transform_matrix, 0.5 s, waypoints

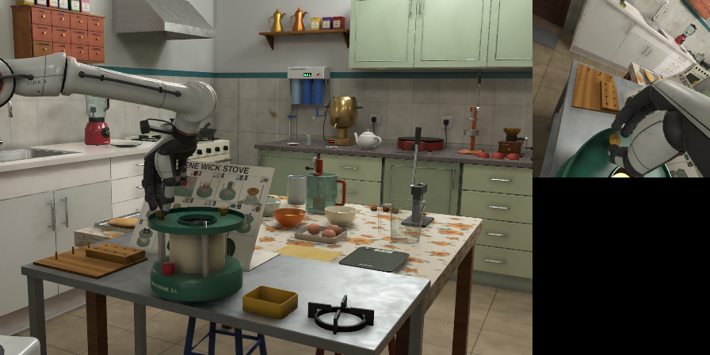R 426 -303 206, 3 2 -100, 77 63 4, 24, tips 22 45 176, 33 90 178, 9 90 178, -14 57 94, -30 56 84. Base. Camera -887 -675 483, 98 9 -15, 9 -100 1
matrix: -0.634 0.773 0.032 0.426 0.774 0.633 0.025 -0.303 -0.001 0.041 -0.999 0.206; gripper: 0.024; thumb: 0.022 0.045 0.176; index: 0.033 0.090 0.178; middle: 0.009 0.090 0.178; ring: -0.014 0.057 0.094; little: -0.030 0.056 0.084
base: 0.000 0.000 0.000

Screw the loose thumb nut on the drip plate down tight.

matrix: -0.634 0.773 0.033 0.427 0.774 0.633 0.025 -0.304 -0.001 0.041 -0.999 0.197; gripper: 0.015; thumb: 0.022 0.050 0.175; index: 0.033 0.086 0.178; middle: 0.009 0.086 0.177; ring: -0.014 0.058 0.089; little: -0.030 0.057 0.080
